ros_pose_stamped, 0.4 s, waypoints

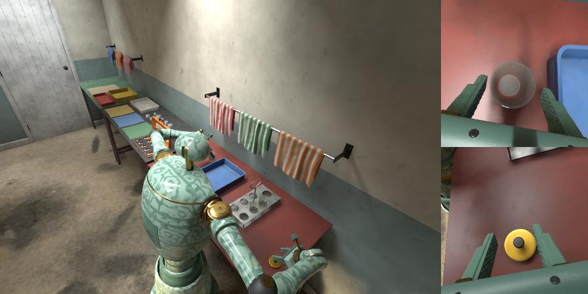R 304 -439 89, 0 71 -71, 100 0 0, 50. L 543 419 85, 48 -8 -87, -17 -98 -1, 74. Base. Camera -307 -724 1084, 53 64 -55, 78 -63 2
right_pose: {position: {x: 0.3039, y: -0.4391, z: 0.0891}, orientation: {x: -0.654, y: -0.653, z: -0.269, w: 0.272}}
right_gripper: {position: 0.0498}
left_pose: {position: {x: 0.5435, y: 0.4186, z: 0.0852}, orientation: {x: 0.964, y: -0.086, z: 0.252, w: 0.020}}
left_gripper: {position: 0.0738}
base: {forward: 0.0000, left: 0.0000, turn_left: 0.000}

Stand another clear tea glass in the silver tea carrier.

right_pose: {position: {x: 0.3039, y: -0.4392, z: 0.0891}, orientation: {x: -0.654, y: -0.653, z: -0.269, w: 0.272}}
left_pose: {position: {x: 0.5550, y: 0.4183, z: 0.0743}, orientation: {x: 0.963, y: -0.085, z: 0.253, w: 0.019}}
base: {forward: 0.0002, left: 0.0000, turn_left: 0.000}
